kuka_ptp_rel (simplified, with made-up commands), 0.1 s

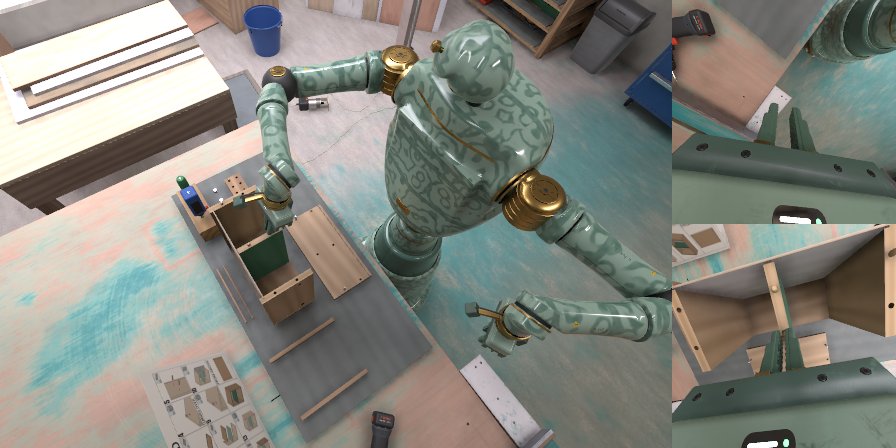R joints 93 28 -87 94 109 -105 100, 530 -115 309, 25 -1 -97, -2 -100 0, 6. L joints 92 103 -81 139 134 -115 8, 250 407 321, 0 0 -100, -91 -41 0, 18. Torso joints 420. Base. Camera 651 315 1183, -28 -35 -89, -83 56 4

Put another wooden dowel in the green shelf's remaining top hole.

R: PTP_REL {A1 -0.04, A2 0.14, A3 0.00, A4 0.12, A5 -0.06, A6 0.04, A7 -0.04}
R: GRIP(0.2)
L: PTP_REL {A1 0.01, A2 0.06, A3 -0.01, A4 0.03, A5 -0.01, A6 0.02, A7 -0.04}
